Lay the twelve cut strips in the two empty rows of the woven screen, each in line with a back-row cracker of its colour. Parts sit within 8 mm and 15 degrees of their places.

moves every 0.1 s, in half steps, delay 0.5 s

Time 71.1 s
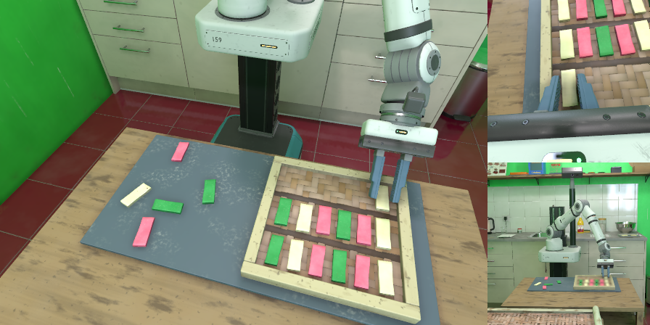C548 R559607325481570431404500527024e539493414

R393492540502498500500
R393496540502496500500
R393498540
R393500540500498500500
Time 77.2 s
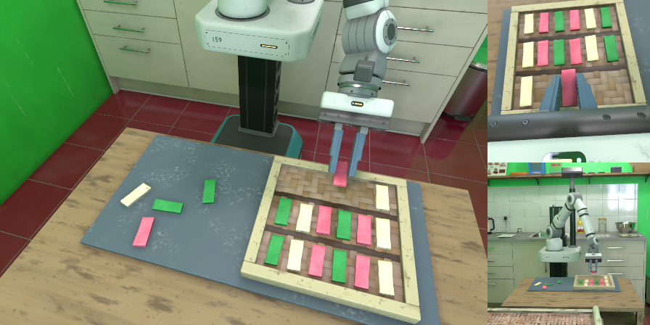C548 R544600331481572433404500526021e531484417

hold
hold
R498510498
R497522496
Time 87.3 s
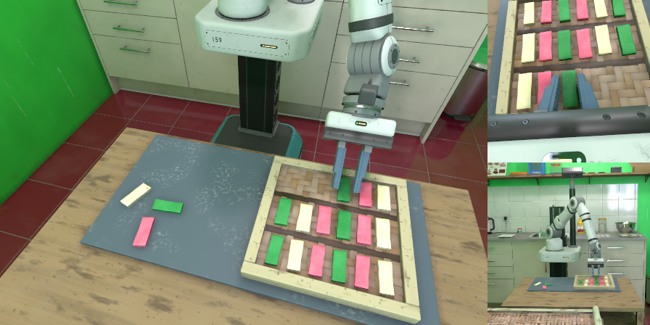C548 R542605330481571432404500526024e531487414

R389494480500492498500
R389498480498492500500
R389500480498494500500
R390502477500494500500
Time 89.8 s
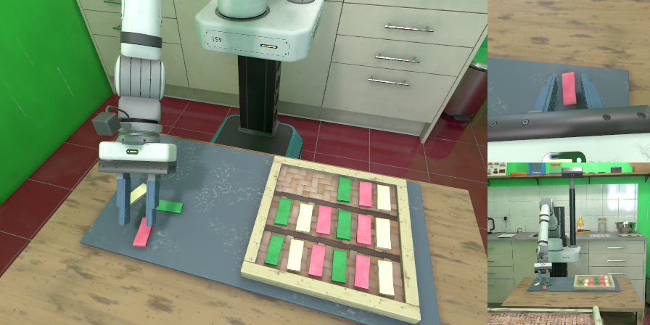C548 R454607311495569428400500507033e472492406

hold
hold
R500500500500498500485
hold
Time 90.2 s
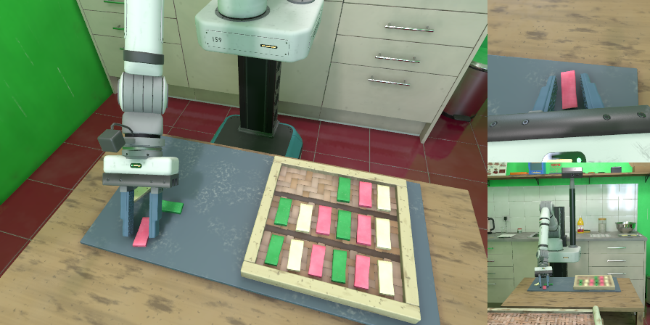C548 R454612310495569428400500507033e472496404

hold
hold
hold
hold
R500486500500500500496
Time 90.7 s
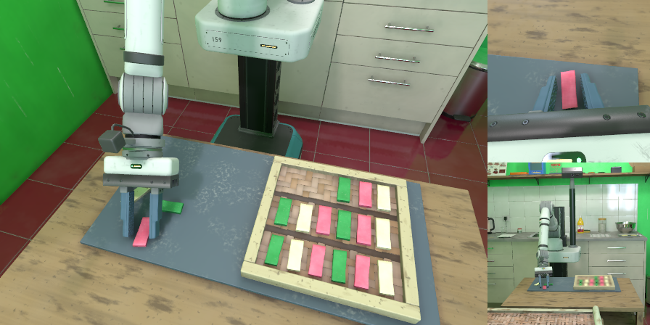C548 R454612310496569428400500506025e471496404

R502470502
R515454505500502500500
R534450510
R562454517500504502500
R586462523500508502500
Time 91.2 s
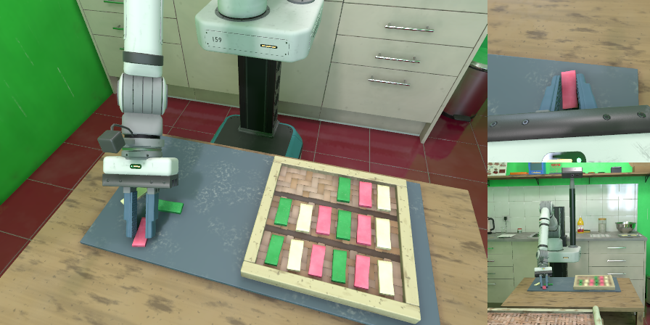C548 R454612310496569428400500506021e472495404

R601472528500508500500
R603482530500506500500
R601490528500508500500
R603494528500508500500
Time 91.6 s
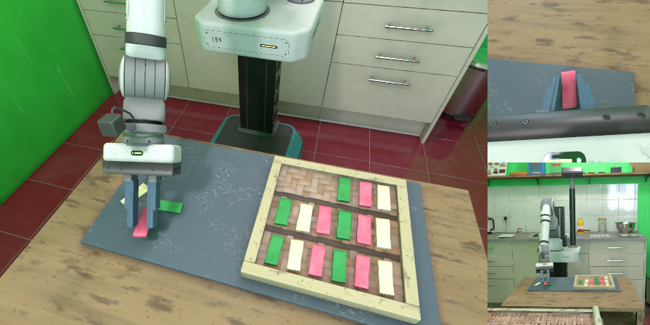C548 R459602311495569428400500507021e477487408

R603498530500508500500
R601500530500508500500
R603504528500508500500
R603506528500508500500
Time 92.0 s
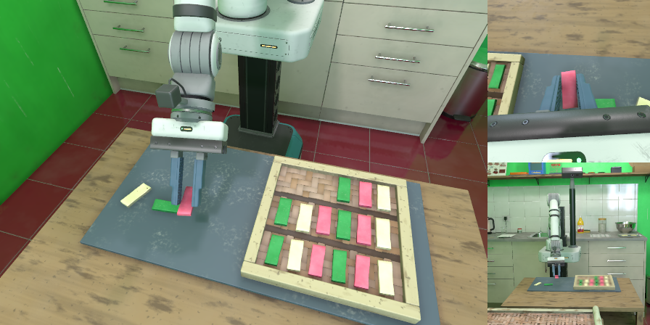C548 R480597317491569428401500513021e491480412

R603508528500508500500
R601510528500506500500
R590514526500506500500
R577514522500506500500
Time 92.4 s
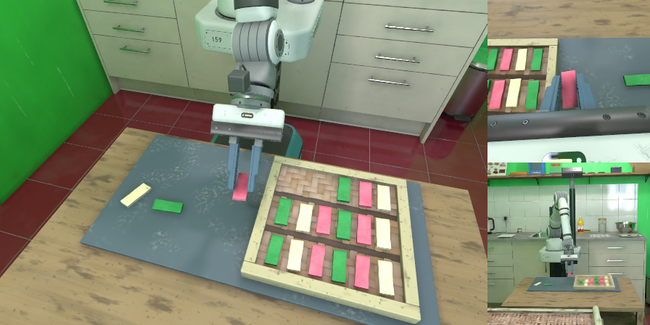C548 R505597324486569429402500519021e506479414

R556512516
R536508510500502498500
R517504505
R506502501
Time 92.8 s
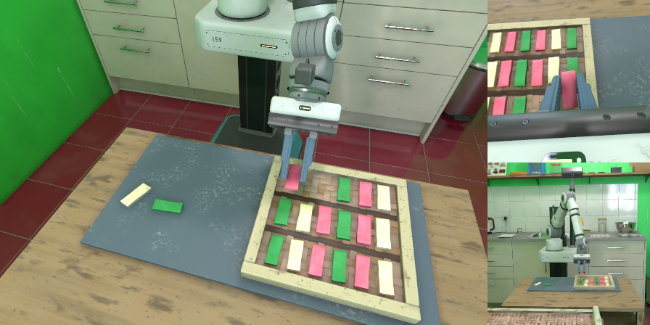C548 R524599330482569430403499524021e520480416

hold
hold
R498510498
R497522496
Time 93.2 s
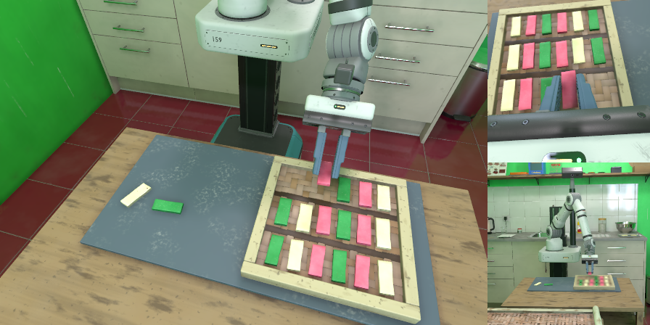C548 R534601333481569430404500527021e526482417

R497530496
R498528498
R502520500
R504510499
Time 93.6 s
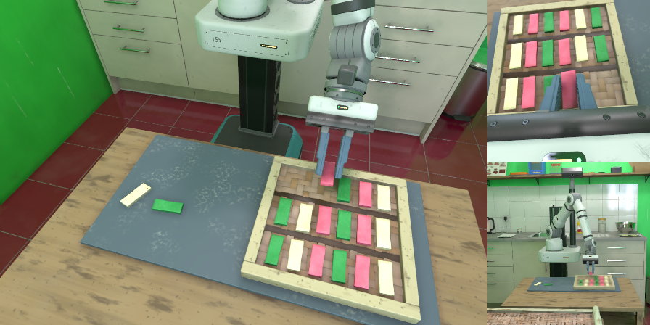C548 R535602333481569430404500526021e526482416

R504504499
hold
hold
R500500500500500500510
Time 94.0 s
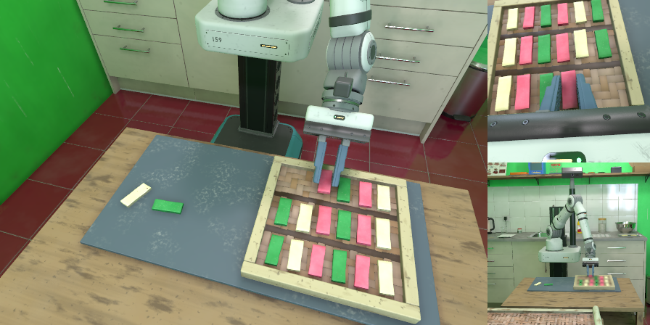C548 R534608332481569430404500527021e527486413

R500500500500500500503
hold
hold
hold
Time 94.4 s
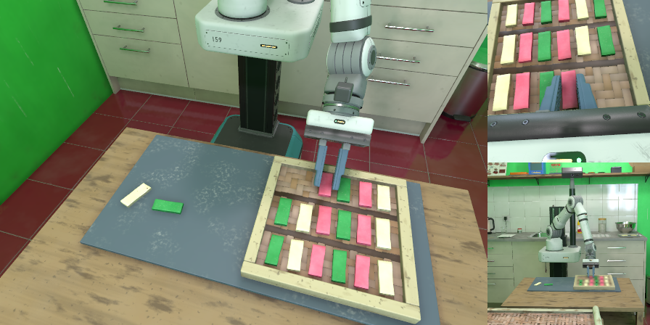C548 R535609332481569430404500527021e528487413

hold
hold
hold
R500486500
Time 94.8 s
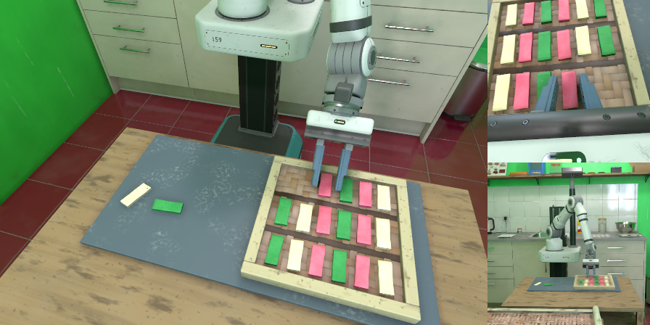C548 R535609332481569430404500527024e528487413

R496472501
R476462500500502500500
R451464501500506500509
R423472500500510500500
R400480500502514500500
R390488500502516500500
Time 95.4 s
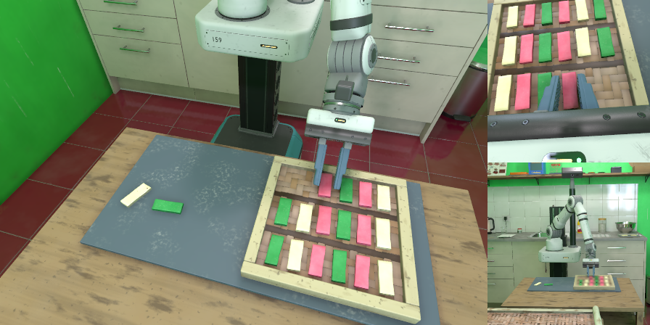C548 R535606332481569430404500527024e527485414

R388492500500516500500
R388498500500516502500
R390500500500514502500
R390502500500514500500
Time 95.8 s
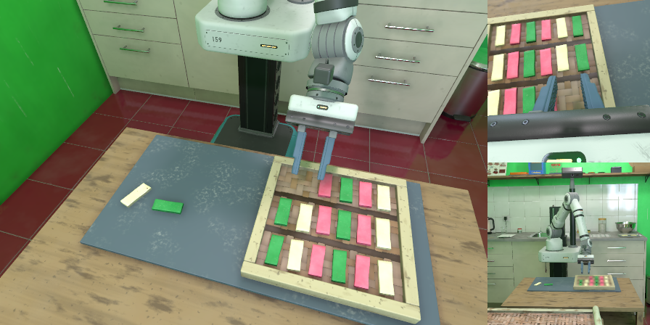C548 R519600332477570432406500533033e518480416

R388504500500516500500
R388506500502516500500
R390508500502516500500
R390510500500516500500
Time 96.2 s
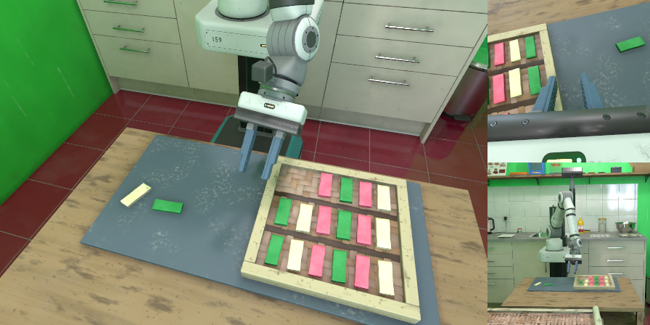C548 R493599332468570436410500544033e507478415

R392514501500514500500
R403514502500512500500
R417514501500512500500
R439512501500510500500
